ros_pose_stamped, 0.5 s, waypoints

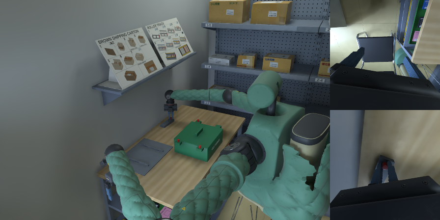R 1027 -332 35, 0 0 -100, -74 -67 0, 15. L 474 606 223, 0 0 -100, 0 -100 0, 110. Base. Camera -370 1120 1103, 64 -63 -44, -72 -69 -5
right_pose: {position: {x: 1.0275, y: -0.3323, z: 0.0352}, orientation: {x: -0.914, y: 0.405, z: -0.001, w: 0.001}}
right_gripper: {position: 0.0152}
left_pose: {position: {x: 0.4739, y: 0.6058, z: 0.2226}, orientation: {x: 1.000, y: 0.000, z: -0.001, w: 0.001}}
left_gripper: {position: 0.1100}
base: {forward: 0.0000, left: 0.0000, turn_left: 0.000}

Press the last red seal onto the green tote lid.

right_pose: {position: {x: 1.0269, y: -0.3330, z: 0.0506}, orientation: {x: -0.914, y: 0.405, z: 0.000, w: 0.001}}
right_gripper: {position: 0.0069}
left_pose: {position: {x: 0.4736, y: 0.6056, z: 0.2229}, orientation: {x: 1.000, y: 0.000, z: -0.001, w: 0.000}}
